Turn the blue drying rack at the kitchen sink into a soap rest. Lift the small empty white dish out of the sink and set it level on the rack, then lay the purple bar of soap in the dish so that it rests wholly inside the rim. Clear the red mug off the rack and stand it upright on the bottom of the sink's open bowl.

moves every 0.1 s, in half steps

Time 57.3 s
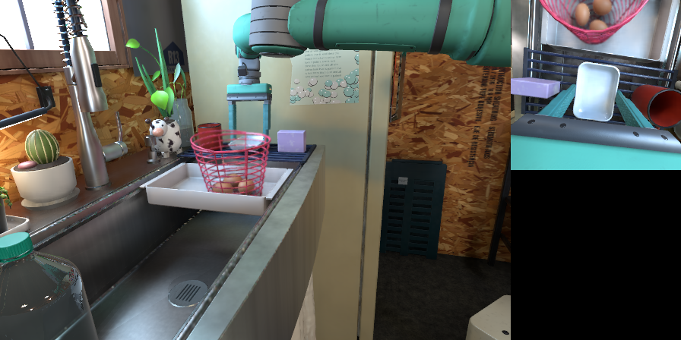C518 R493559491494598483406500535095e513483407

R501514506
R501512502
R500506500500498500500
hold
hold
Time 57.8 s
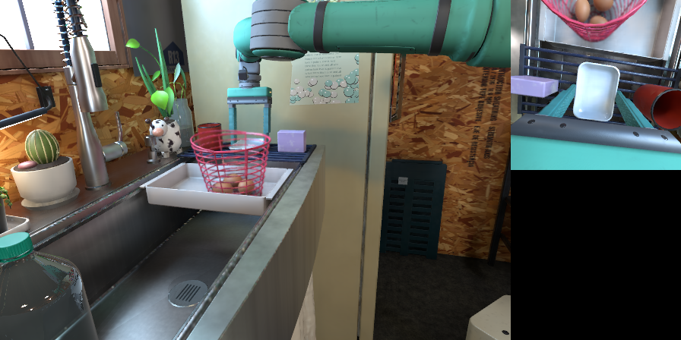C518 R493561492494598484406500534095e513485408

hold
hold
R499500498
R499502498
hold
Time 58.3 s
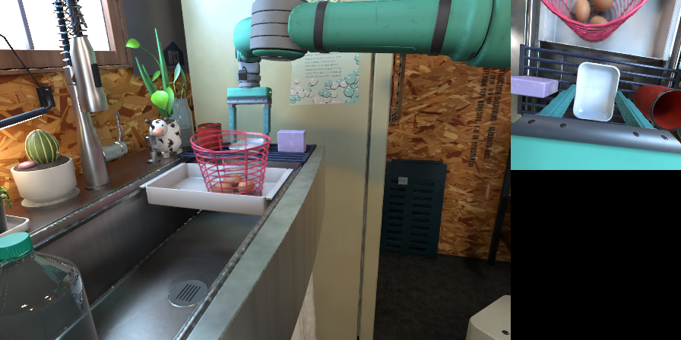C518 R493561492494598484406500534095e513485408

hold
R500498500
hold
hold
hold
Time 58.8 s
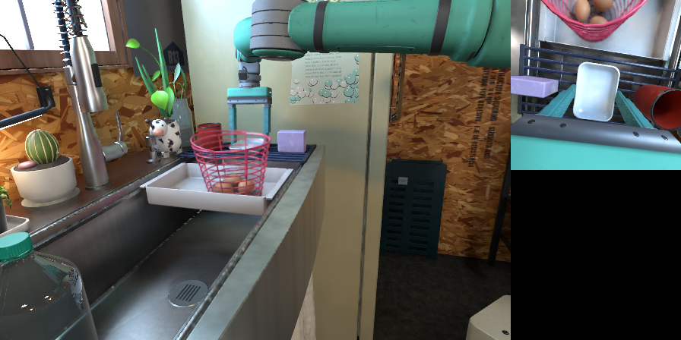C518 R493561492494598483406500534095e513485408

R500500500500500500513
hold
hold
hold
hold
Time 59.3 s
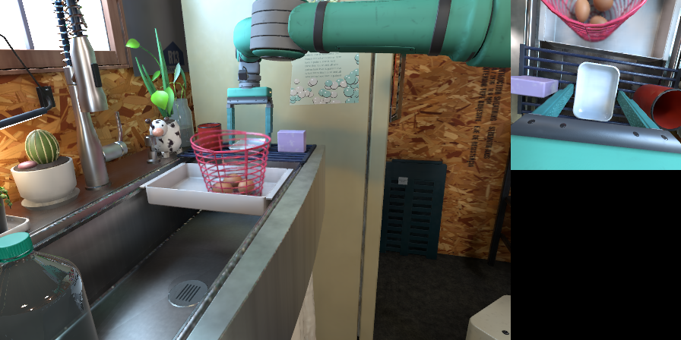C518 R493561492494598484406500534108e513485408

hold
R499490498
R499480498500502500500
R500470500501508502500
R500464500502514503500
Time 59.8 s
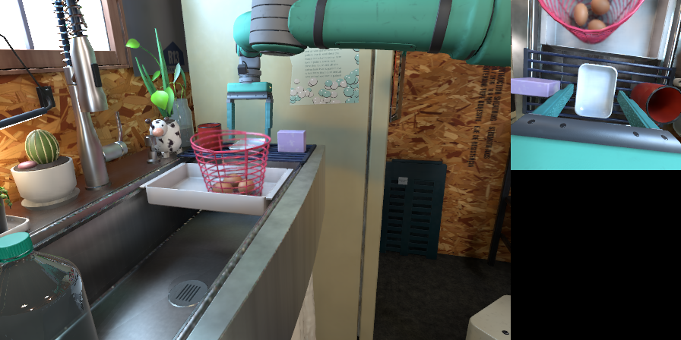C518 R493556492493598484407499538108e513483408

R502466499503524505500
R502474499502532508500
R503480498503534510500
R503482498503536510500
R503484498503536510500
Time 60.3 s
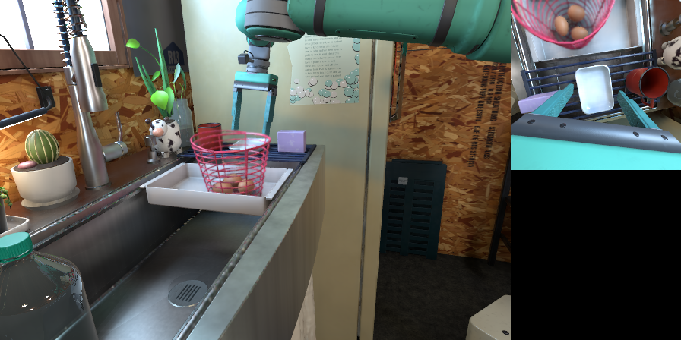C518 R494550492482598490421492561108e512477402

R505484497502536508500
R507486496504536507500
R507486496505536509495
R507488496505534509500
R510488497502534508500
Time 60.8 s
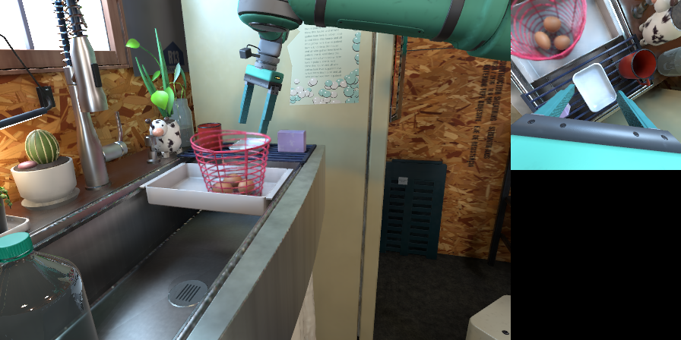C518 R496546491471596503450483585103e510473393

R511488496502536508500
R510490494503536510500
R512492493503534510500
R511492496504534507500
R513492495504536507500
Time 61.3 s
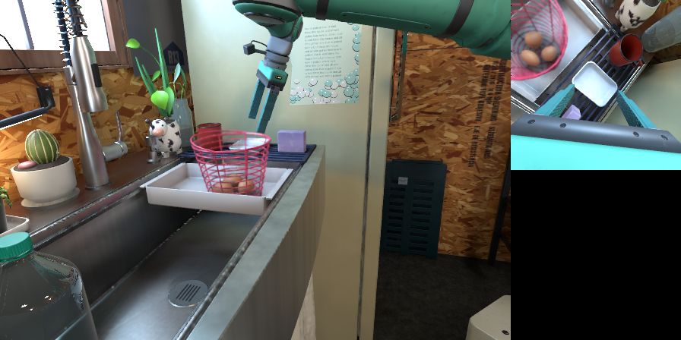C518 R499543489466593516483477596103e508471384

R512494493502536508500
R513494495503536510500
R513494495505536509500
R515494494504536507500
R513496495502534508500
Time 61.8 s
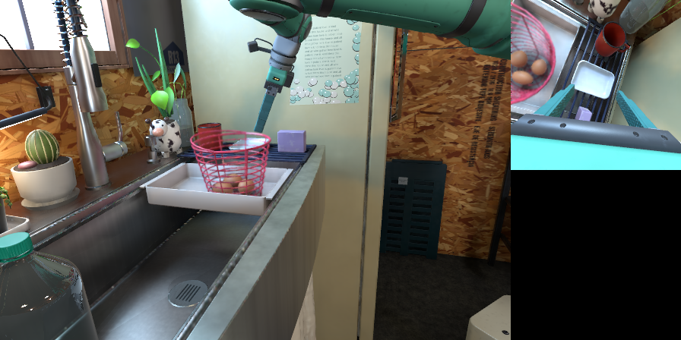C518 R503542488467589530518475595103e507471373

R515496494502534508500
R515496494505536509500
R513496495505536509500
R513496495502536508500
R513496495502536508500
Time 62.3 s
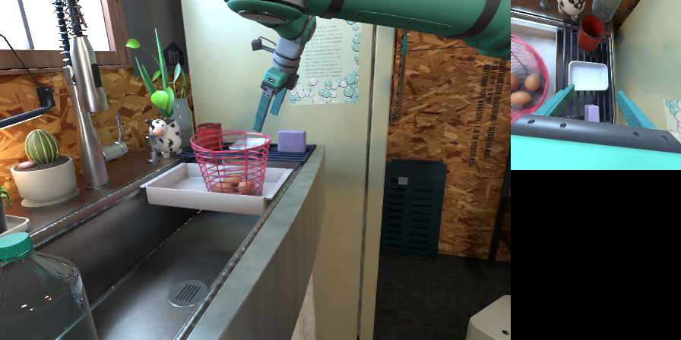C518 R506541486472586543551475582103e507473362

R513496495505536509500
R515496494505536509500
R515496494502534508500
R516498496502534508500
R516498496505536509500
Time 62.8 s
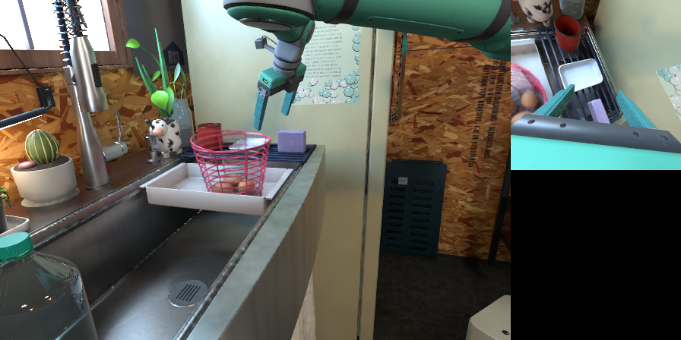C518 R511540485481582554577478560103e507476352

R513498495505536509500
R513498495502536508500
R516498496502536508500
R515498494505536509500
R515498494505536509500
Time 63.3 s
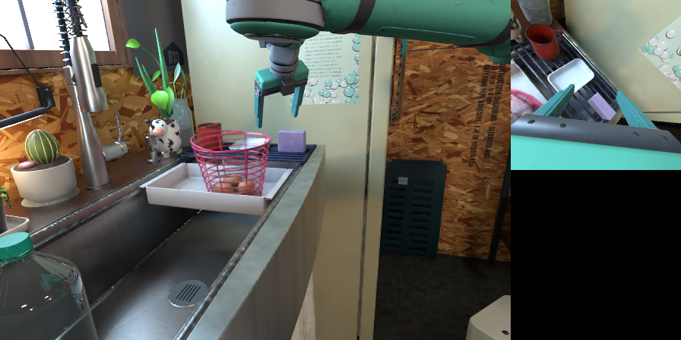C518 R515539484494579561594484530103e508480345

R513500495502536508500
R514500497502536508500
R514498497505536509500
R515500494505536509500
R515500494502536508500
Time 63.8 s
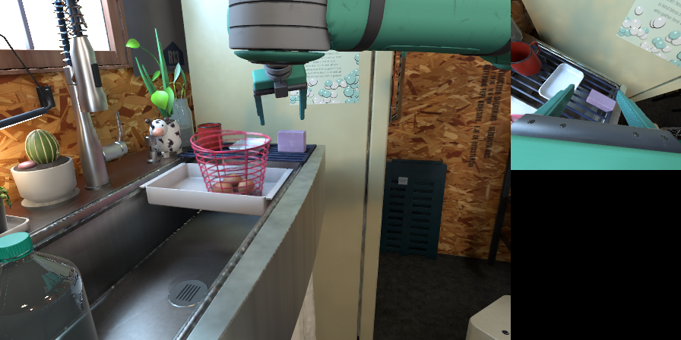C518 R519539482509577563600492496103e508486341

R518500495502536508500
R519504494503534510500
R519506494503532510500
R521508493503526505500
R518512495501516502500
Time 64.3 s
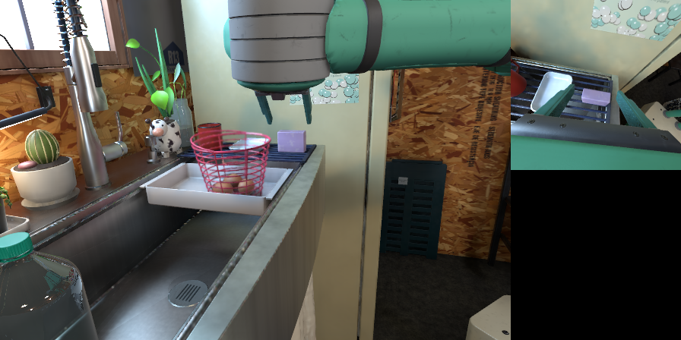C518 R523541481520577561595499469103e508493341

R510514497501508502500
R506510499
hold
hold
hold
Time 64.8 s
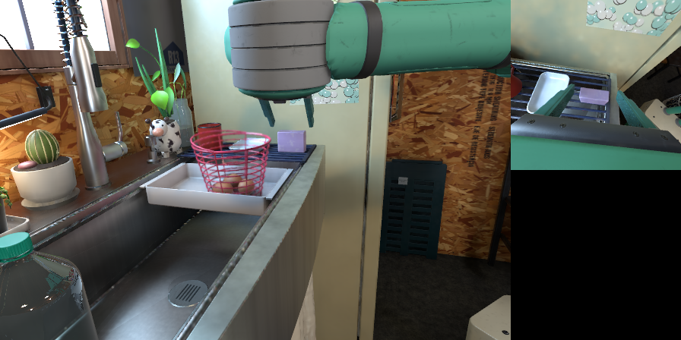C518 R525543480522576561594500466103e508495340

hold
R498508501
R497520499
R499536498
R500548500
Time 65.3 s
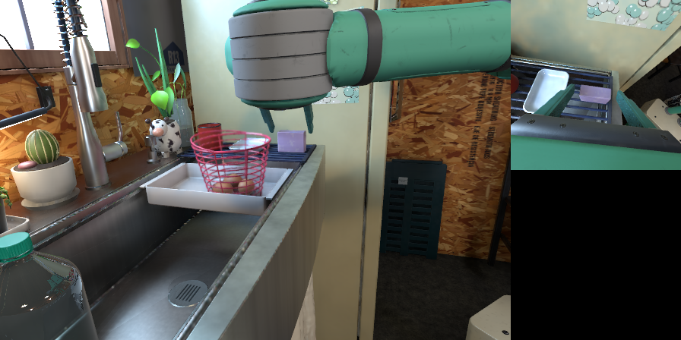C518 R525548480522576561594500466103e508497340

R500548500
R500542500
R500530500
R500520500
R499510498
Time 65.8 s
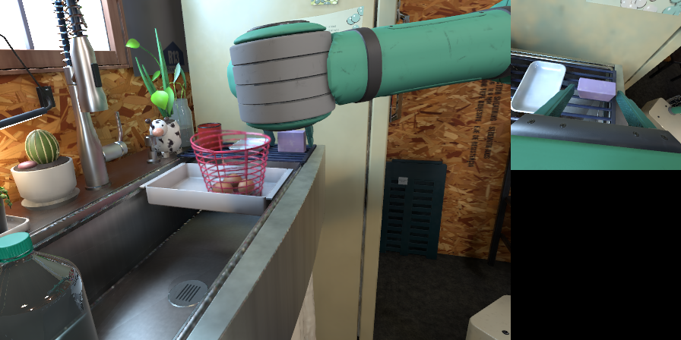C518 R525557480522576561594500466103e508503340

hold
hold
R500500500500500500462
hold
hold
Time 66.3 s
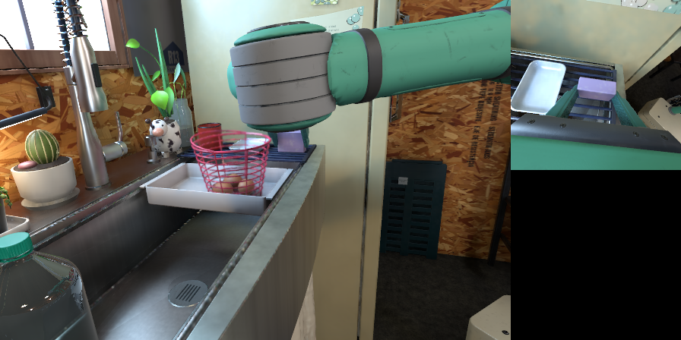C518 R524557480522576561594500466079e508503340

hold
hold
hold
R502488499
R500476500499502503500
